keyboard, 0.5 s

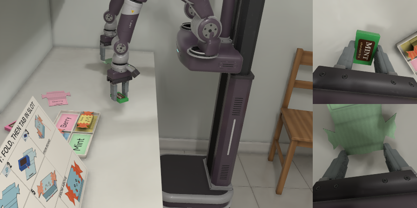R -212 643 1768, -1 100 1, -75 0 -66, 79. L -113 643 1294, 0 100 1, -77 1 -63, 43. Base. Camera 712, 3 46 89, 100 -7 0

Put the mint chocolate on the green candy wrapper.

R> d28 r2 s118 q30 x11 L> d20 r1 s50 q1 x3
